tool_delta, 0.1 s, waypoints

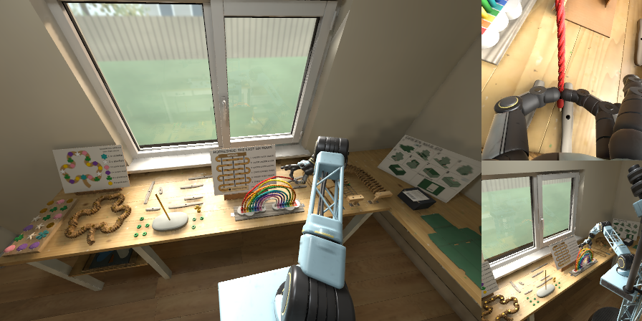R 380 868 806, -60 78 -16, -41 -12 91, 0, tips 0 -15 158, 30 114 165, 0 9 160, -30 114 165. Base. Camera 906, 0 65 76, 100 0 0

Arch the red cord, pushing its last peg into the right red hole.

R549496475497513506499t500510494i500490507m500484491r500490507 B500500500
